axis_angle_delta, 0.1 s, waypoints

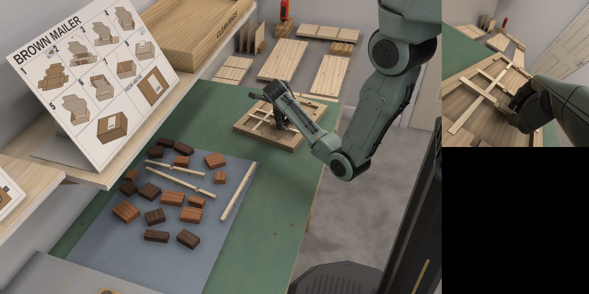R 420 -344 37, 2 -2 -100, -22 -98 1, 6, tips 20 43 148, 31 68 150, 8 69 149, -13 52 68. Base. Camera 122 996 1050, 30 -71 -64, -93 -36 -3

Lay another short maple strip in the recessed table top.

position: -0.1 -0.2 -0.1; rotation: -0.42 0.78 -0.46 0.7; gripper: 0.0; thumb: 0.2 2.0 -0.7; index: -0.2 -1.1 -0.4; middle: -0.1 -0.9 -0.4; ring: 0.0 0.0 0.0
